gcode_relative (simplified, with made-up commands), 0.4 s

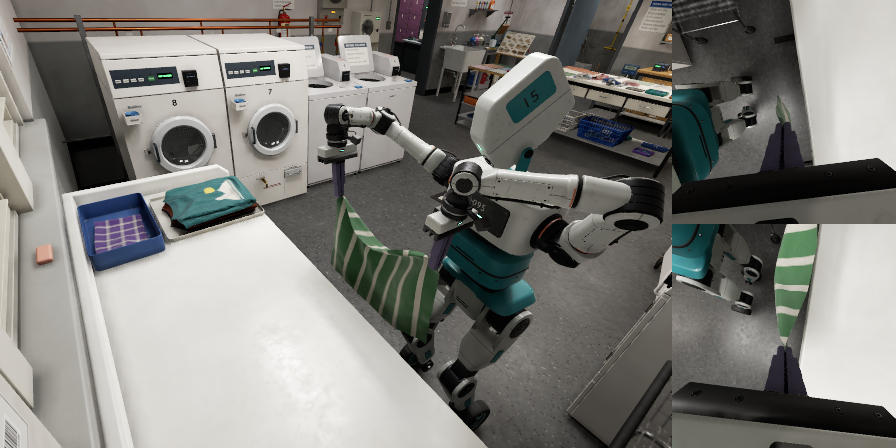R 457 -318 1133, -2 17 -98, 99 14 0, 2. L 399 107 1135, 0 -7 -100, 100 9 0, 3. Base. Camera 987 591 1731, -41 -71 -57, -88 46 6

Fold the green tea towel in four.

T1 G91 G1 X0.0 Y0.0 Z0.0 A0.0 B0.0 C0.0 S0.2
T2 G91 G1 X0.0 Y0.0 Z0.0 A0.0 B0.0 C0.0 S2.1
